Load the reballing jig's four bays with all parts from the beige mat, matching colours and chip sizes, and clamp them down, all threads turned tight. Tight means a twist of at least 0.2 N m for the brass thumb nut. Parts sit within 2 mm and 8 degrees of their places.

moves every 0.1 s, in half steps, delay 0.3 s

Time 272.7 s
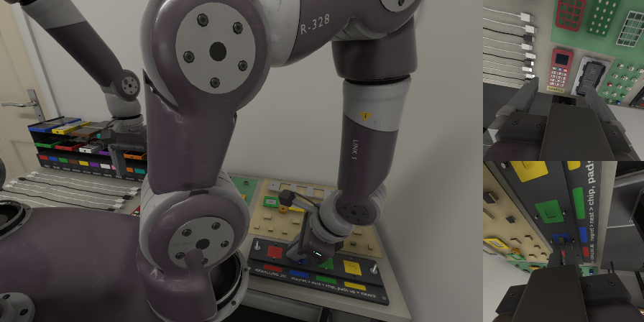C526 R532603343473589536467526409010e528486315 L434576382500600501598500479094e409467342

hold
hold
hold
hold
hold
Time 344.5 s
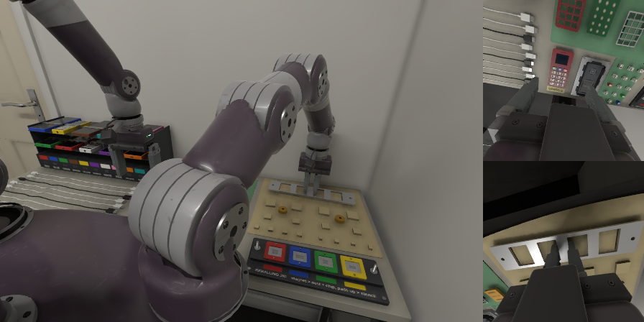C526 R560606411501600500595500470019e528512362 L434576382500600501598500479094e410466343

R486448442500498500500
R481460424
R475478407500498500500
R471490393499498501500
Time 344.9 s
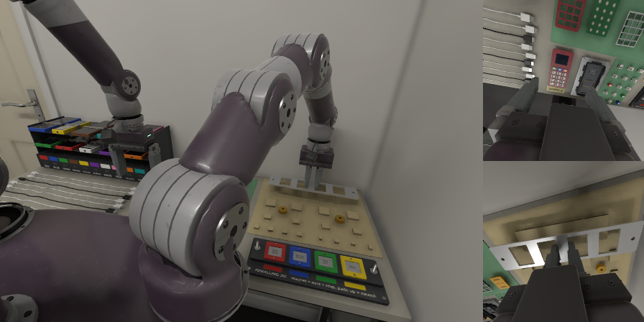C526 R558598407501600501595499470019e526504358 L434576382500600501598500479094e410466343

R470496383499498501500
R468496379499496501500
R468496376497496500500
R470496378
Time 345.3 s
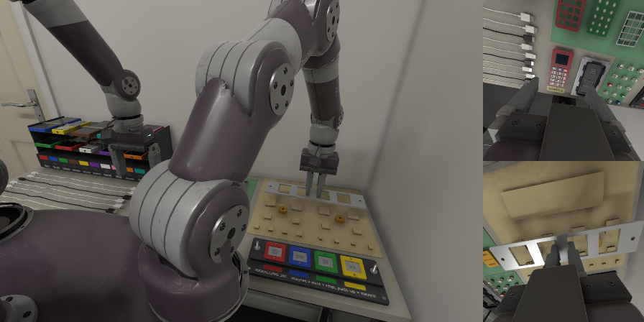C526 R554594387501600502596500472019e523490348 L434576382500600501598500479094e410466343

R471498385497498500500
R471498393499496501500
R475498407
R478500421
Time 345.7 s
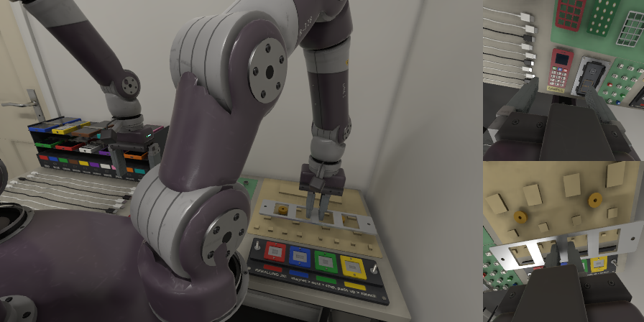C526 R548594362501600501597499474019e520480334 L434576382500600501598500479094e410466343

R484508444
R491518466497498500500
R495520485
R497516494
